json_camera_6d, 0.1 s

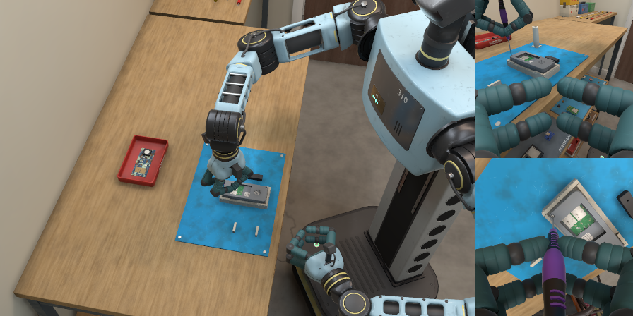R -23 71 1290, 3 63 78, 81 -47 35, 3, tips 18 -10 107, 19 9 107, -19 5 109, -19 -4 109. L 147 169 1213, -42 -64 65, 91 -33 26, 3, tips 19 10 109, 19 -10 109, -19 -10 109, -19 10 109. Base. Camera 1135, 0 -62 -79
{"right": {"position": [-0.023, 0.071, 1.290], "rotation": [-0.585, -0.621, 0.522, 0.811, -0.469, 0.350], "gripper": 0.003, "thumb": [0.018, -0.010, 0.107], "index": [0.019, 0.009, 0.107], "middle": [-0.019, 0.005, 0.109], "ring": [-0.019, -0.004, 0.109]}, "left": {"position": [0.147, 0.169, 1.213], "rotation": [-0.046, -0.696, -0.716, 0.908, -0.328, 0.260], "gripper": 0.003, "thumb": [0.019, 0.010, 0.109], "index": [0.019, -0.010, 0.109], "middle": [-0.019, -0.010, 0.109], "ring": [-0.019, 0.010, 0.109]}, "base": [0.000, 0.000, 0.000]}

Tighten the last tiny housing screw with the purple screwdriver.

{"right": {"position": [-0.025, 0.074, 1.291], "rotation": [-0.411, -0.700, 0.584, 0.911, -0.334, 0.242], "gripper": 0.000, "thumb": [0.018, 0.000, 0.100], "index": [0.028, -0.006, 0.094], "middle": [-0.019, -0.013, 0.092], "ring": [-0.019, 0.014, 0.092]}, "left": {"position": [0.147, 0.169, 1.213], "rotation": [-0.046, -0.696, -0.716, 0.908, -0.328, 0.260], "gripper": 0.003, "thumb": [0.019, 0.010, 0.109], "index": [0.019, -0.010, 0.109], "middle": [-0.019, -0.010, 0.109], "ring": [-0.019, 0.010, 0.109]}, "base": [0.000, 0.000, 0.000]}
